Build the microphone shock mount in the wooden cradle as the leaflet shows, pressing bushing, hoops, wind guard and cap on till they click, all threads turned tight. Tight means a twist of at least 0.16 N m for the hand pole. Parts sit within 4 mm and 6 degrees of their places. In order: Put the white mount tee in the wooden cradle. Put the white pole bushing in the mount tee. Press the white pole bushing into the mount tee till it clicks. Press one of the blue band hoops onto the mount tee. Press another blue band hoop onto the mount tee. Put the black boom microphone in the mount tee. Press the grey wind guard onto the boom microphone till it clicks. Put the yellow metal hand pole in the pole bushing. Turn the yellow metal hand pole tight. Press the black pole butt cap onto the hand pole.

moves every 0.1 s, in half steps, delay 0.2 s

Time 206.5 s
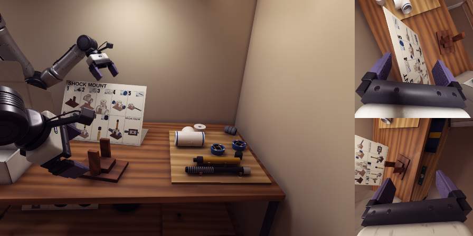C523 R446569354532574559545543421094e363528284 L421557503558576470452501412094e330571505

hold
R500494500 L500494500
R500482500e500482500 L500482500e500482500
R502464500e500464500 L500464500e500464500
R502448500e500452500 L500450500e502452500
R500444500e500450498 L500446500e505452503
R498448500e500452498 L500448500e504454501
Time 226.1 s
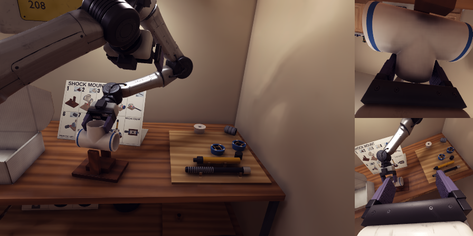C523 R478521389514553584599500484094e412527304 L431587419487545412599500486070e505539497

L500522500
L500530500
L499538502
L499544502e491514485
L500544500e492514483
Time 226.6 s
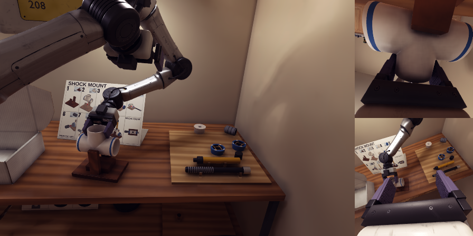C523 R478521389514553584599500484094e412527304 L432592419487546412599500485070e504540495

L501536498e492512486
L502526501e494508491
L499514502
hold
hold
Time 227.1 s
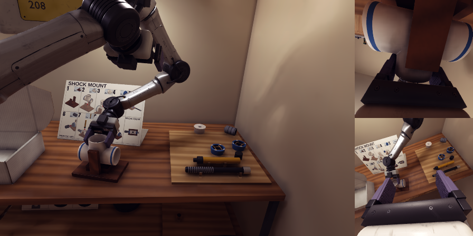C523 R478521389514553584599500484094e412527304 L431602419487546412599500485070e502543492

hold
L503500499
L504500500
hold
hold
hold
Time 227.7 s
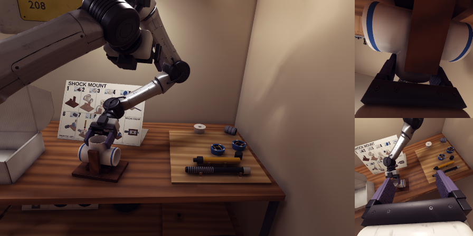C523 R478521389514553584599500484094e412527304 L432603419487546412599500485070e502543492

L500500500500500500516
hold
hold
hold
hold
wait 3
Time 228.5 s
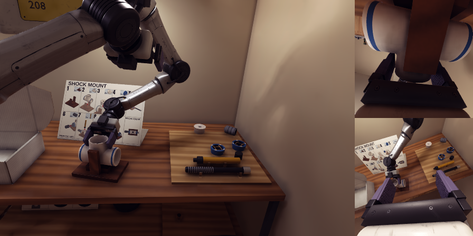C523 R478521389514553584599500484094e412527304 L432603419487546412599500485085e502543492

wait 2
L502486515
L508470533
L516454550501500498500
L533446553503500495500
L565448554512500481500e546428552
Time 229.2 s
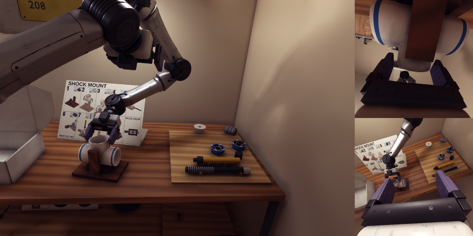C523 R478521389514553584599500484094e412527304 L433599423487546412599500485086e503541495

L599458553522498469503e555412552
L619472552530498459500e551406550
L623482556535500454500e543408545
L619490559539500451500e535416538
L615496561543500449500e525426532
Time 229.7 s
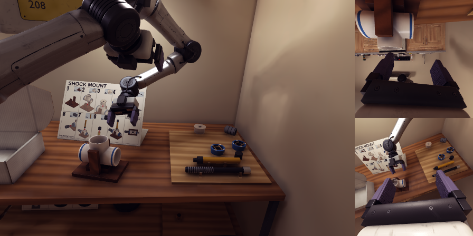C523 R478521389514553584599500483094e412527304 L454588437500562421597480484089e514522508

L609500562546502451500e519436523
L606504565550504453500
L602506567552504457500
L596508569555502461503
L595510570558502463500
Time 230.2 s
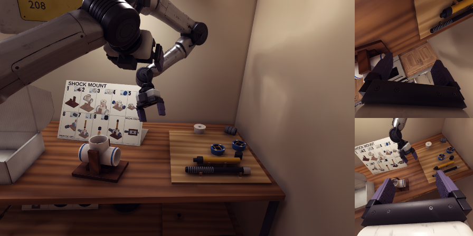C523 R478521389514553584599500483094e412527304 L482587453529582451581452467089e521503516

L593514574560502467500
L594516581562500472500
L593520585564498476500e511492490
L592526591566498480500e514498485
L590530595566496484500e513506482
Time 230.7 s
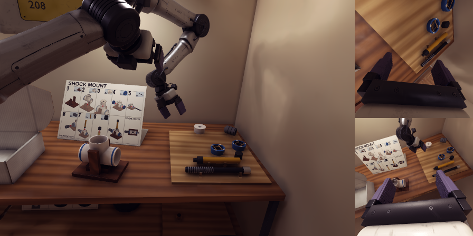C523 R478521389514553584599500484094e412527304 L506590473552585494566455440092e522495519

L585538599562494491500
L580544599556492497500
L570554592549490500500
L559558583541490502500
L542558561527494502500
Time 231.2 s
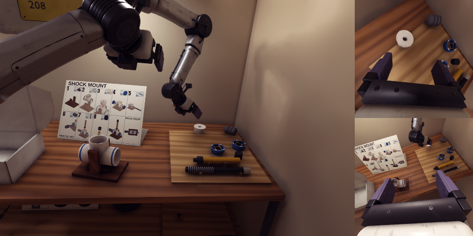C523 R478521389514553584599500484094e412527304 L527599497558571539566487426092e525496515

L530550539513496501500
L515532518
L506514506
hold
hold
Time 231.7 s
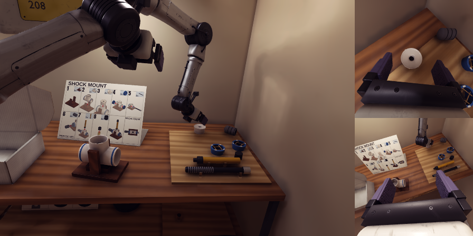C523 R478521389514553584599500484094e412527304 L536610509555564553570500428092e525504510

hold
hold
L498502499
hold
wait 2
L507514507
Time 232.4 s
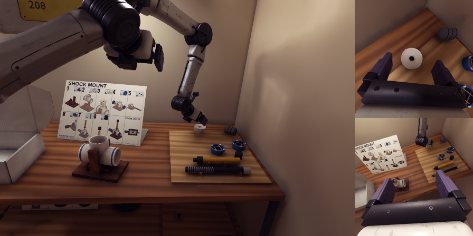C523 R478521389514553584599500484094e412527304 L536611509555564553570500428092e525505510

L516528517
L523540524502500501500e501524479
L525540525
L522536518
L514528516
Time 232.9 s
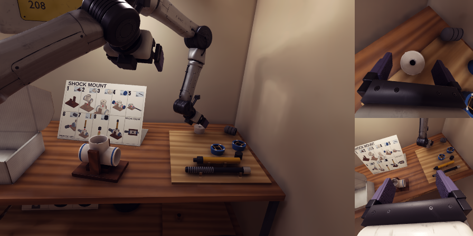C523 R478521389514553584599500484094e412527304 L539617513555564553569500428092e525508508

L508516510
hold
hold
L500500500500500500460
L500500500500500500460
L500500500500500500460
